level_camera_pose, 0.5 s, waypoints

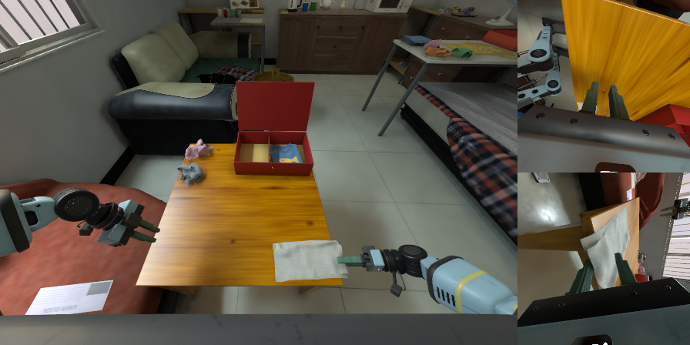R 296 677 153, -90 42 8, -42 -91 -2, 40. L -329 536 197, 42 91 -1, 1 1 100, 20. Base. Head 0 50. Camera 1227, 0 77 64, 100 0 0
R574669288410542508458409498040 L418634299542591499501501600020 B500500500 E500500

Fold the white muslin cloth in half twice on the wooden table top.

R574669288410542508458409498020
